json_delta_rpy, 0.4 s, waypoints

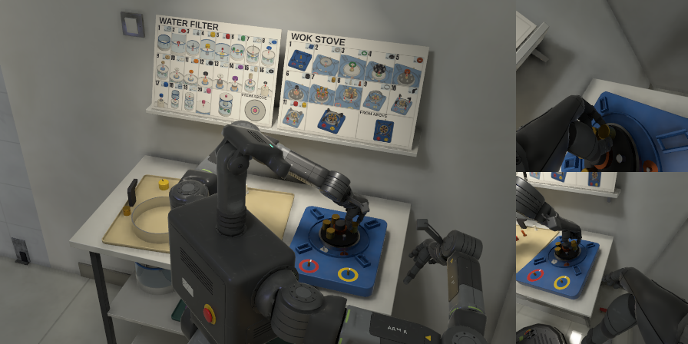R 478 -137 200, -35 36 -86, 83 55 -11, 96, tips 15 -12 123, 21 106 124, 4 106 125, -13 107 122, -28 104 102. L 556 159 117, 1 6 -100, -99 -12 -1, 11, tips 15 -29 124, 16 -64 125, 7 -45 63, -10 -43 56, -22 -42 51. Base. Camera -543 -887 1309, 48 68 -56, 82 -57 0

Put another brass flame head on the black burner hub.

{"right": {"position": {"x": 0.0, "y": 0.0, "z": -0.6}, "rotation": {"roll": -0.1, "pitch": 0.0, "yaw": 0.0}}, "left": {"position": {"x": -1.0, "y": 0.0, "z": -12.5}, "grip": 0.00, "thumb": {"thumb_x": 0.7, "thumb_y": -12.9, "thumb_z": -4.0}, "index": {"index_x": 1.7, "index_y": 12.8, "index_z": -3.7}, "middle": {"middle_x": 0.0, "middle_y": -0.1, "middle_z": 0.0}, "ring": {"ring_x": -0.1, "ring_y": -0.2, "ring_z": -0.3}, "little": {"little_x": 0.7, "little_y": 0.9, "little_z": 0.6}}}
